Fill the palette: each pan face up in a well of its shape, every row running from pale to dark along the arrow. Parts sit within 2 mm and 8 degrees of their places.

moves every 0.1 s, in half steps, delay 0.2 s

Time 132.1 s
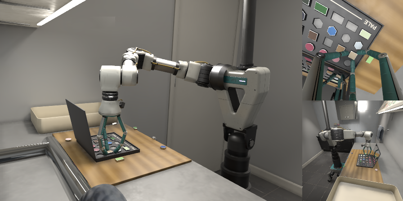C511 R463592455500600500554500416031t500479699i520511699m482511699e481501544

Rt500499500
R502494498
R502488498
R504482499t500499500
Rt500499501
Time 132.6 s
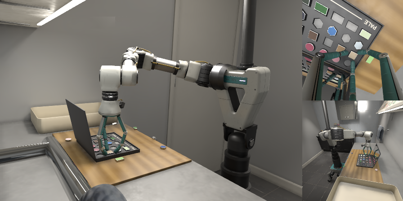C511 R463592455500600500554500416034t500478699i520512699m480512699e481500544

R504490501
hold
hold
R501486513502506498500t500497500i502501500m497501500
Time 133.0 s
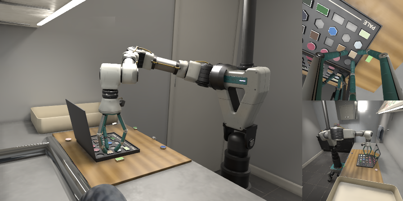C511 R463590455500600500554500416034t500477700i520512699m480512699e482500544

R501478531505512497500t500492500i507504500m493504500
R500478564510520494500t500487500i511507500m488506500
R498482592512526490500t500484500i514508500m486508500
R497488616517532489500t500483500i515508500m485508500e507492569
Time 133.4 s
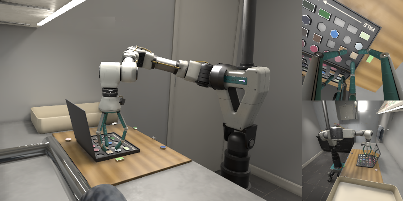C511 R463588460501600502550501413051t500468700i527516699m473516699e482499547

R495490632519536488500t500487500i512507500m488507500e509494578
R495490640521538488500i507504500e515494579
R497488643523540489500
R497488643523540491500
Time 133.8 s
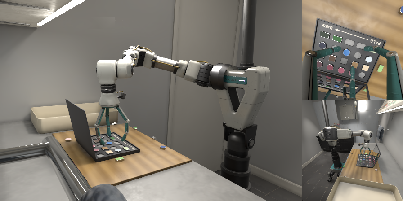C511 R462586480508599510533507406087t500450700i543525699m457525700e483498560

R495486642525540491500
R497488643526540492500e520504568
R497492641528540492500
R497496641528538494500
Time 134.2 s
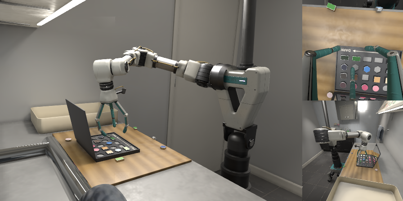C511 R461584504517597520511518402088t500450700i543525699m456525699e486498573

R497500641530538494500
R497502643530538496500
R497500643530536496500e526518559
R497498643529534498500e525516555
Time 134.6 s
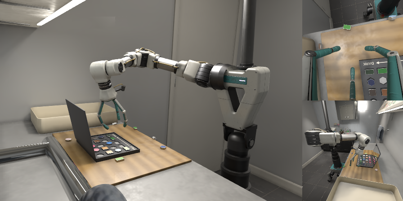C511 R461584528525592530491533406088t500450700i543525699m456525699e490501584

R496494638529532500500
R496494628529530500500
R500496613525526499500
R503502589518518500500
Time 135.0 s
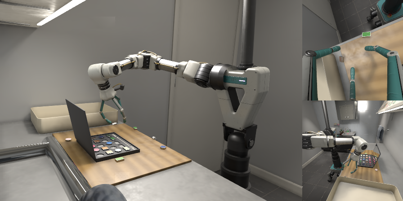C511 R460584551532587538474547415088t500450700i543525699m456525699e495503594

R506508565512510501500
R508508539
hold
hold
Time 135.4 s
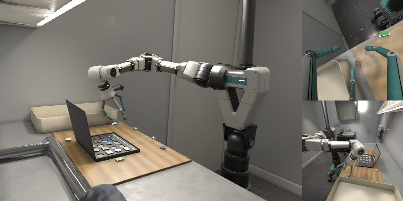C511 R460585564536584542467553422088t500450700i543525699m457526699e498506599

hold
R504518501
R504538501m499499500
R504544501
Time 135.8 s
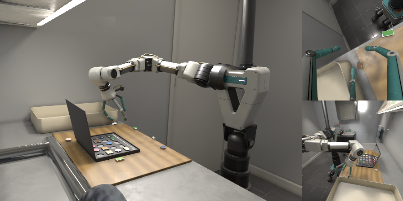C511 R460585565535583542467554422088t500450700i543525699m457526699e498507599

R502534498
R508520493
R511508488m499499500e495498495
R514500485e495496495
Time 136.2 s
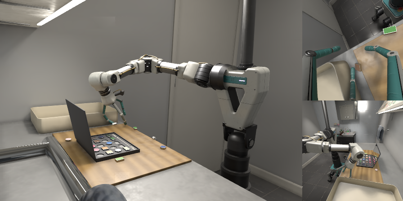C511 R461592565535583543467554422088t500450700i543525699m456525699e497508599

R514496485m500502500e495496495
R511492488
R508488492
R508484493m501502500
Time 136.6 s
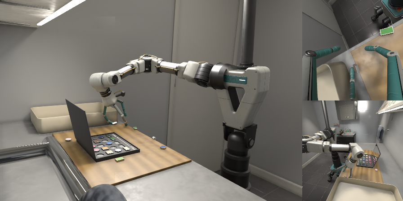C511 R462592562535583543467554422088t500450700i543525699m456524699e497508598

R508482493
R508482492
R508484492
R509486488m502501500
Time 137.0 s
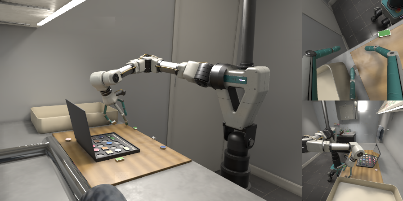C511 R463590561535583542467554422088t500450700i543525699m455525699e497507598

R511490486
R512492484
R514494485m500499500
R513494487
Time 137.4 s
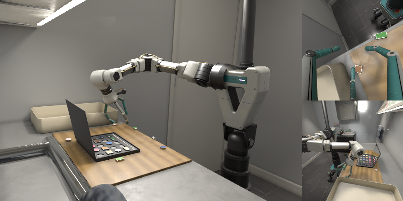C511 R464588559535583543467554422088t500450700i543525699m457526699e497507598

R511492486t500503500i498499500m502498500
R508486490t500508500i493496500m507495500
R505480495t500512500i490494500m510494500
R502466498t500512500i490494500m510494500e504488501
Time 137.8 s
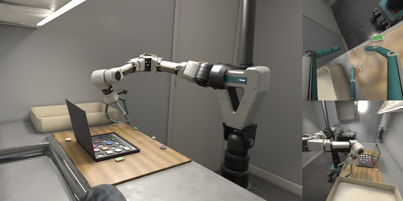C511 R466588557535583543467554422081t500453700i541524699m459524699e496506597

R502458502t500512500i490494500m510494500
R502464502t500513500i490494500m510494500
Rt500506500i490494500m510494500
Rt500506500i496497500m504498500
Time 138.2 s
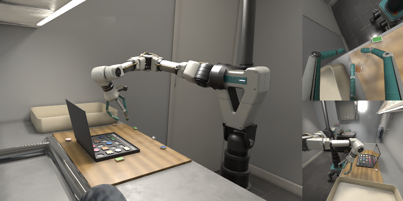C511 R465582557535583542467553422049t500470700i528516700m472516699e497505598

Rt500502500i499500500
Rt500507498i494497498m506497498
Rt500501500i498499500m502499500
R498492498497500503500t500504499i496498499m504498499
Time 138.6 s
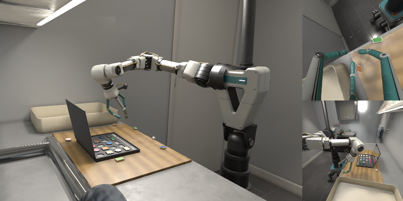C511 R465582558535583542467554422037t500477699i522513699m478513699e497504598

R490486492494502507500t500498501i501501501m499500501
R482488490487502513500
R477498493479504520500
R480504498472506526500
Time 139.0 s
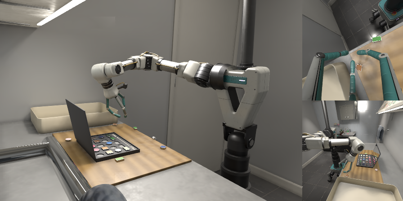C511 R464580557533586540465550421033t500477700i520512699m480511699e498504599

R487504503469506530500
R495500505466508531500
R499500504466508531500
R495502503466508531500
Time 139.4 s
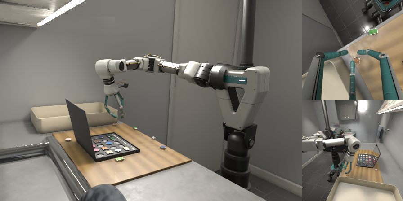C511 R460582556520595524456531415034t500477700i520512699m480511699e505510609

R487504501466508531500
R482512500472506526500
R482522500479504520500
R488524499487502511500
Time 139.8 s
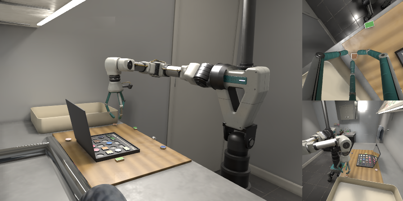C511 R457584555505600505450507414034t500477700i520512699m480511699e515518619

R494516499
hold
hold
R502498498
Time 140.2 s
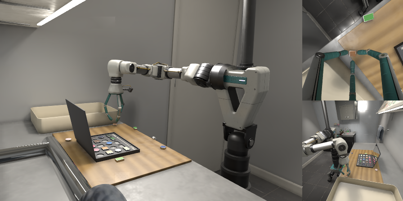C511 R454587554500600500449500414034t500477700i520512699m480511699e518521621

hold
R502502498
R502520498
R502538498502498500500
R502542500
R504532501
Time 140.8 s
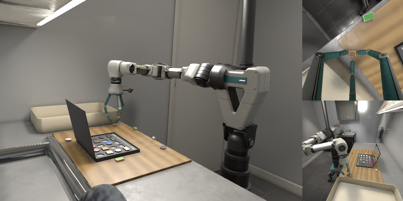C511 R454588554500600500449500414034t500477700i520512699m480511699e518521621

R504518499500500500500
hold
R502500498
Rt500503500i498498500m502499500
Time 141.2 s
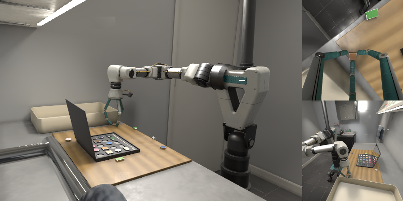C511 R454594554500600500449500414034t500477700i520512699m480511699e518521621

Rt500505500i496497500m504498500
Rt500506500
Rt500502499i499500500m501500500
Rt500507498i494497498m506497498
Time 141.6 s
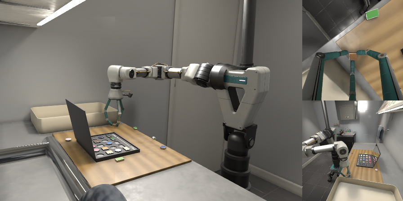C511 R454594555500600501449501414028t500478700i517509699m483510699e518521621

Rt500509497i491495497m509495497
hold
Rm507496498
hold
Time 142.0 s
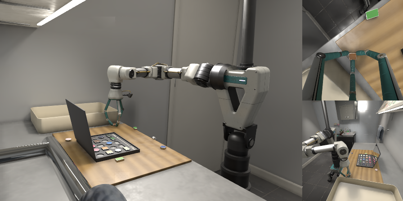C511 R454594554500600500449500414025t500480699i516509699m485509699e518521621

hold
R501488486500496500500
R501478469500494500500
R497474438500488500500t500505499i493495498m505497498
R497476411500482500500t500504500i495496499m504498499
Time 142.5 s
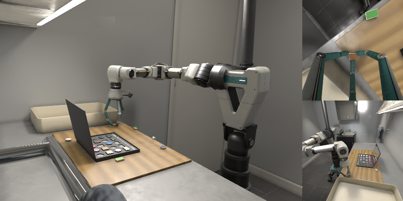C511 R454593553500600500451500413024t500481699i516510699m485509699e517520620

R497480385500478500500i495496498
R496482370500474502500t500504499
R496480362500472502500e426438410
R497478358500470502500e428434402
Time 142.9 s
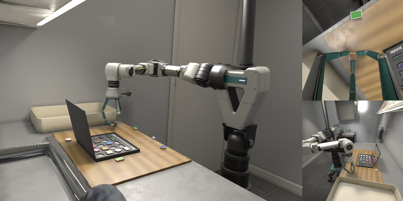C511 R453590536500600501460501408025t500480700i516510699m484509699e507513611

R497480356498470500500
R497486358498470500500
R497492358498470500500
R497496358498470502500
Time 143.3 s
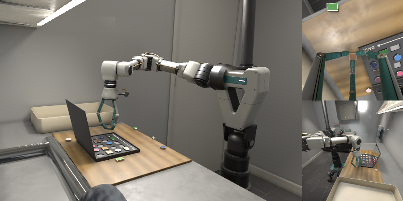C511 R453588516500600501474501403025t500480699i516510699m484509699e498505599

R499496358500472502500e452472377
R498494360500474502500e459476378
R500492373498478500500e467484388
R500494389498482500500e475494402
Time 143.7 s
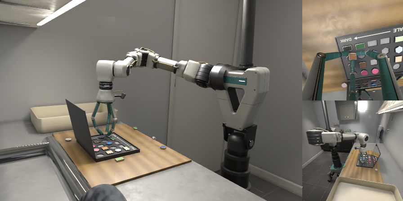C511 R451587491500600501492501400025t500480699i516510699m484509699e487498574

R500502418498488500500e482500424
R500510443498492502500
R501510467
R503506484
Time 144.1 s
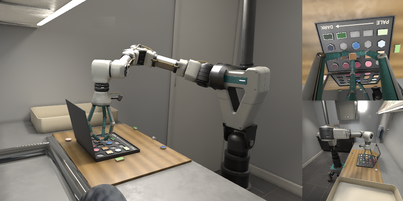C511 R451588476500600500500500400025t500480699i516510699m484509699e484496560

hold
hold
hold
Ri494495498m505499499
R502502500500498500500
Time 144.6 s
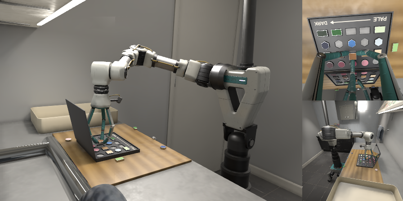C511 R451589473500600500501500400025t500480699i516510699m484509699e483497558

R502510500502496500500
R502516500502494500500
R502514500
R504510501t500502499i497498499m502499499
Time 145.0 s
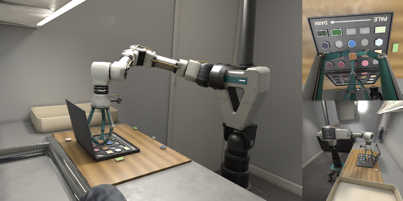C511 R451590474500600500503500400025t500480699i516509699m485510699e483497558

Rt500501500i500500501m500500501
Rt500499500i501500500m499501500
R502498498t500498500i501501500m499501500
Rt500497500i502501500m498501500
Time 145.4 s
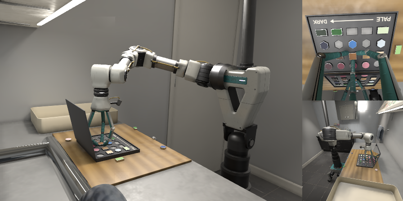C511 R451592474500600500504500400026t500480699i517510699m484510699e483498558

Ri502501500m498501500
Rt500499500i502501500
Rm498501500
hold
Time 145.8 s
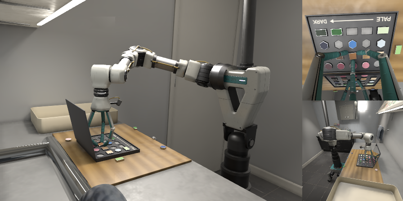C511 R451592474500600500504500400030t500477699i518511699m483511699e483498558

R504496501m498501500
R504490501
R502484500m498501500
R502482498
hold
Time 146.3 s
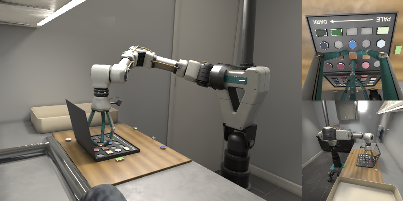C511 R451591474500600500504500400032t500477699i519511699m481512699e483498558

hold
Ri501501500m499500500
hold
Rt500499500
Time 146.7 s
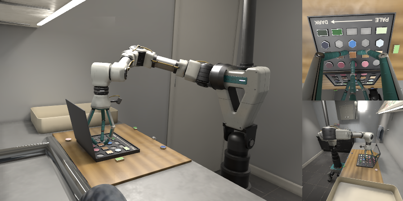C511 R451590474500600500504500400034t500477699i520512699m480512699e483497558

R504496499500502500500t500496500i503501500m497501500
R510488494500504500500t500497500
R518478484502510500500
R533480464502518502500
R547486447503528503500e499480451
R556490434505534503500
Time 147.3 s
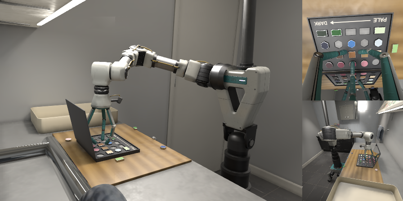C511 R453588472500600501501501400040t500474699i523513699m477513699e483496557

R558490431505540503500
R558492431505542505500
R556492433505544505500
R556492431505544505500e507482422
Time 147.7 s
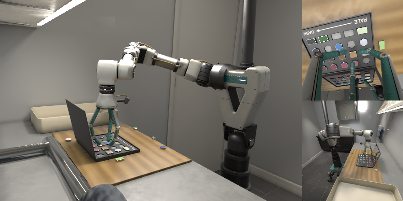C511 R461587463498600504482503402040t500474699i523513699m477513699e483493546

R557490429505542505500e511480423
R556490431505538505500e513484425
R551488438503532505500e512488435
R539498453501522504500e509494449
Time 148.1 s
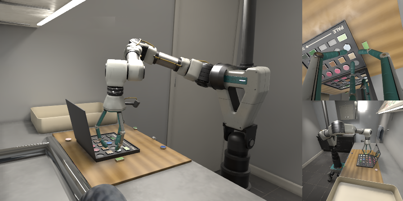C511 R469586452496600507458505409040t500474699i523513699m477513699e485489533

R527508469
R516510483500506500500
hold
R505502497
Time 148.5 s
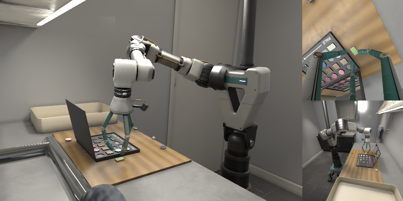C511 R475586444495599509448505415040t500474699i523513699m477513699e486488526

hold
hold
R502498500
R502508500
R500528502502500502500
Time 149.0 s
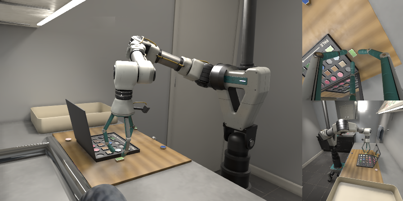C511 R476587444496600509447505415040t500474699i523513699m477513699e486489526

R499540504
R500538502
R502526500t500505500i496498500m504498500
R502514498t500511500i491495500m509495500
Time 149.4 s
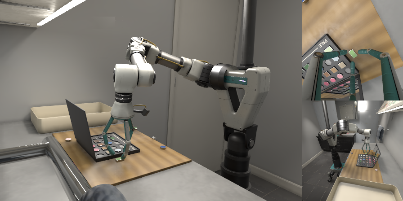C511 R475590444495599509447505415040t500474699i523513699m477513699e486490525

Rt500512500i490495500m509495500
Rt500501500i499499500m501500500
Rt500504498i494497498m506497498
Rt500505498i494496498
